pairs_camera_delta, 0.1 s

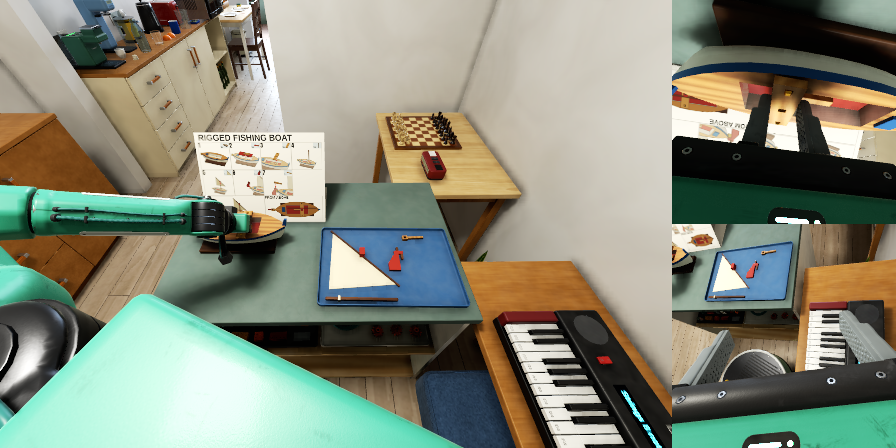R 531 126 220, -30 -7 95, 95 -7 30, 110. L -283 8 775, 0 10 100, -100 0 0, 27. Base. Head 23 48. Camera 685, 0 -67 -74

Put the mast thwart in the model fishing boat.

R: rotation rx=+0.1 ry=+0.0 rz=+0.0 | L: position x=+0 y=+0 z=+0 grip=+15 | base forward=+0 left=+0 turn_left=+0.0
